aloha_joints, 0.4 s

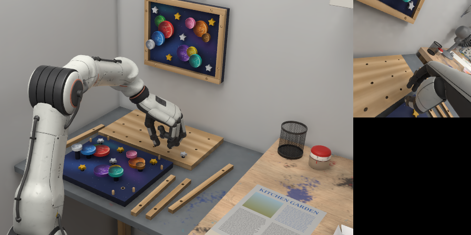R joints -18 19 93 -59 70 74, 690 86 80, 6 5 -100, 57 -82 -1, 22, tips 21 44 177, 34 88 178, 9 88 178, -14 57 94, -30 55 85. Torso joints 340. Base. Camera -470 -688 886, 75 47 -46, 55 -84 3
[-0.315, 0.325, 1.619, -1.033, 1.220, 1.291, 0.16, 0.021, 0.044, 0.177, 0.034, 0.088, 0.178, 0.009, 0.088, 0.178, -0.014, 0.057, 0.094, -0.030, 0.055, 0.085, 0.340, 0.000, 0.000, 0.000]

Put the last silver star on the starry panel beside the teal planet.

[-0.225, 0.314, 1.649, -0.997, 1.099, 1.238, 0.16, 0.021, 0.044, 0.177, 0.034, 0.087, 0.178, 0.009, 0.088, 0.177, -0.014, 0.057, 0.094, -0.029, 0.055, 0.085, 0.340, 0.000, 0.000, 0.000]
